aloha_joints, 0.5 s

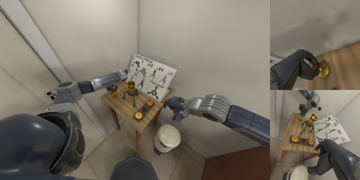R joints 49 87 -89 122 67 -61 36, 411 -68 201, 1 0 -100, 75 67 1, 42, tips 14 7 125, 15 86 126, 6 43 74, -10 41 66, -22 39 59. L joints 44 73 -94 69 42 -96 115, 553 382 73, 0 0 -100, -7 -100 0, 11, tips 15 -33 125, 24 -59 125, 7 -59 126, -10 -40 66, -21 -39 59. Torso joints 591. Base. Camera 109 27 652, 64 23 -73, 33 -94 0
[0.764, 1.281, -1.643, 1.212, 0.734, -1.678, 2.000, 0.11, 0.015, -0.033, 0.125, 0.024, -0.059, 0.125, 0.007, -0.059, 0.126, -0.010, -0.040, 0.066, -0.021, -0.039, 0.059, 0.849, 1.519, -1.553, 2.122, 1.165, -1.063, 0.633, 0.44, 0.014, 0.007, 0.125, 0.015, 0.086, 0.126, 0.006, 0.043, 0.074, -0.010, 0.041, 0.066, -0.022, 0.039, 0.059, 0.591, 0.000, 0.000, 0.000]

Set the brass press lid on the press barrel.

[0.768, 1.297, -1.627, 1.229, 0.743, -1.700, 1.993, 0.00, 0.016, -0.048, 0.120, 0.023, -0.050, 0.123, 0.006, -0.053, 0.123, -0.010, -0.040, 0.061, -0.021, -0.039, 0.056, 0.850, 1.519, -1.553, 2.123, 1.164, -1.063, 0.634, 0.44, 0.014, 0.007, 0.125, 0.015, 0.086, 0.126, 0.006, 0.043, 0.074, -0.010, 0.041, 0.065, -0.021, 0.039, 0.059, 0.591, 0.000, 0.000, 0.000]
